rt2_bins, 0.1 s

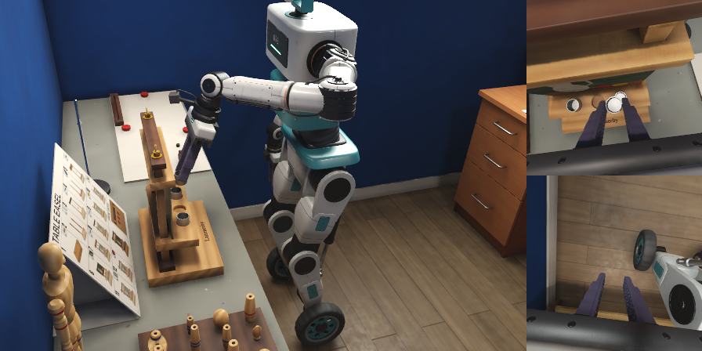R 19 -341 467, 0 0 -100, 0 100 0, 36. L 508 333 1005, 37 -1 -93, -1 -100 1, 31. Base. Camera 651 1476 1728, -26 -80 -54, -96 29 3

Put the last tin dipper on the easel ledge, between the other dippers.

0 128 128 128 128 128 128 183 131 139 123 128 128 128 199 128 128 128
